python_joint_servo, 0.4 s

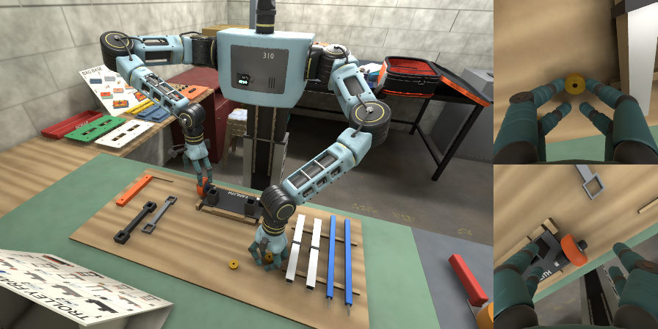R joints 100 43 -127 128 76 -62 -148, 335 -145 125, 0 -1 -100, -59 -81 1, 97, tips 19 -56 131, 19 57 131, -19 56 131, -19 -56 131. L joints 72 30 -106 73 -101 58 120, 529 169 27, 8 -3 -100, 31 95 0, 23, tips 19 18 132, 19 -20 131, -19 -14 129, -19 13 129. Torso joints 810. Base. Camera 927 222 652, -78 -24 -58, -31 95 3
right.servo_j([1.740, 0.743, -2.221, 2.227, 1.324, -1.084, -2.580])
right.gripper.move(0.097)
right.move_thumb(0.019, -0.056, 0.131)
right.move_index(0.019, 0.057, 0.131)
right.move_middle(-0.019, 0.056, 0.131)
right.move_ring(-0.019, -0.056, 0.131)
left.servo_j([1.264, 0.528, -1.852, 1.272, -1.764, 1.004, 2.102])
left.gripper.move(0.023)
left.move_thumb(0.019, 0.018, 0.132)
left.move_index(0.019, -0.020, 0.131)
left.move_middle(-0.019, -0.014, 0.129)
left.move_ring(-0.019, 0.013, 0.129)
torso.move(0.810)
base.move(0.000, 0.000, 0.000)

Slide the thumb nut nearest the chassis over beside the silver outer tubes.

right.servo_j([1.739, 0.742, -2.221, 2.227, 1.325, -1.084, -2.580])
right.move_index(0.019, 0.057, 0.132)
right.move_middle(-0.019, 0.057, 0.131)
right.move_ring(-0.019, -0.057, 0.131)
left.servo_j([1.262, 0.527, -1.854, 1.270, -1.767, 1.003, 2.104])
left.gripper.move(0.020)
left.move_thumb(0.019, 0.018, 0.131)
left.move_middle(-0.019, -0.011, 0.128)
left.move_ring(-0.019, 0.012, 0.129)
